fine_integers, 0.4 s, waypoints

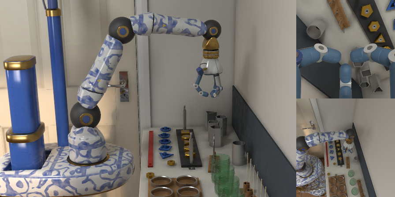R 528 74 264, 0 0 -100, -46 89 0, 15, tips 0 -16 132, 14 8 133, -14 8 133. Base. Camera 326 -1632 720, -2 97 -26, 100 1 -3
52762,7353,26413,7450,-30504,10,1549,0,-1576,13235,1361,789,13284,-1363,790,13286,0,0,0

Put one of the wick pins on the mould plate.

54525,9057,11471,10059,-29836,40,1590,0,-1593,13248,1386,796,13300,-1386,796,13301,0,12,1
